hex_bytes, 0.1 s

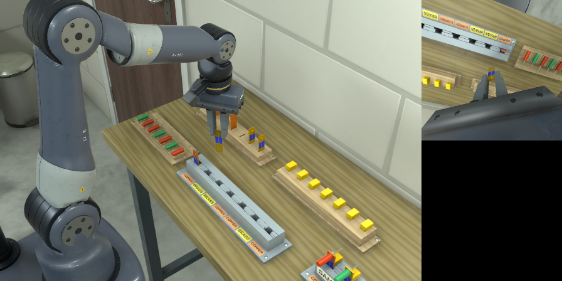R -13 703 914, 0 100 1, -93 0 37, 17. Base. Camera 827, -3 62 78, 100 4 0

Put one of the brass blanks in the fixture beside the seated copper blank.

8868048077F58038EEFFF800800800
